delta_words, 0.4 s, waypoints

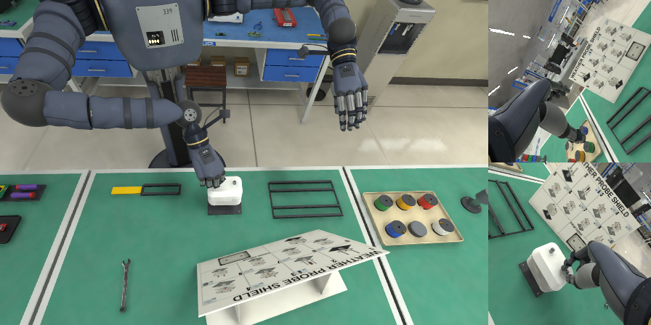R -43 608 372, 0 100 0, 56 0 -83, 0, tips 6 39 124, 25 53 125, 6 45 69, -10 42 62, -21 40 56. L 302 416 477, 27 90 -33, 15 30 94, 92, tips 15 6 124, 21 -101 125, 4 -100 126, -12 -101 122, -27 -97 106. Camera 763, 6 80 59, 100 -8 0

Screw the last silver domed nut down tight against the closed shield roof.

R open 1t509506500i495494499m500500499r500500500l500500500 L right 0 close 1t500500500i500500500m500500500r500500500l499497499
